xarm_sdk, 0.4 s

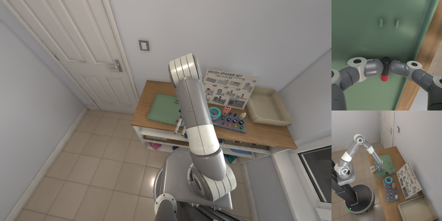R 482 97 872, -10 27 -96, -99 9 12, 7, tips 0 -17 158, 30 121 160, 0 13 161, -30 125 157. Base. Camera 11 166 1724, 56 7 -83, 13 -99 0
arm.set_servo_cartesian([482.1, 96.5, 871.6, 172.7, 14.8, -96.9])
arm.set_gripper_position(41)
arm.move_thumb(0.0, -17.5, 158.4)
arm.move_index(30.3, 120.8, 160.4)
arm.move_middle(0.0, 13.1, 160.6)
arm.move_ring(-30.3, 124.5, 156.8)
base.move(0.0, 0.0, 0.0)

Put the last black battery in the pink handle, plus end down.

arm.set_servo_cartesian([482.2, 96.7, 871.1, 172.7, 14.8, -96.9])
arm.set_gripper_position(0)
arm.move_thumb(0.0, -13.9, 155.4)
arm.move_index(30.3, 113.8, 165.8)
arm.move_middle(0.0, 6.6, 156.4)
arm.move_ring(-30.3, 116.2, 163.7)
base.move(0.1, 0.0, 0.0)
